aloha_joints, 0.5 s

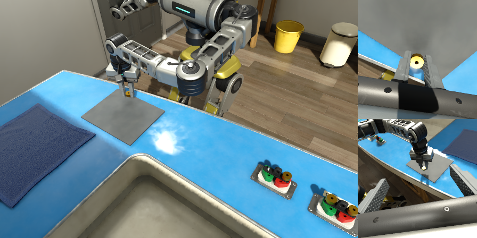R joints 8 57 58 138 -51 92 -3, 250 -246 323, 46 77 -44, 86 -50 2, 110. L joints 79 11 -84 95 -100 95 118, 395 -25 48, 0 0 -100, 57 -82 0, 23. Torso joints 395. Base. Camera 784 671 688, -48 -51 -72, -71 70 -3
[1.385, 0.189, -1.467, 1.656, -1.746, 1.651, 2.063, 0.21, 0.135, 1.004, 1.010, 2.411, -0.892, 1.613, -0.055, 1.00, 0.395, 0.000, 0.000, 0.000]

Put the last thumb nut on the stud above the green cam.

[1.469, 0.475, -1.360, 1.914, -1.601, 1.758, 1.799, 0.00, 0.135, 1.003, 1.010, 2.411, -0.892, 1.613, -0.055, 1.00, 0.395, 0.000, 0.000, 0.000]
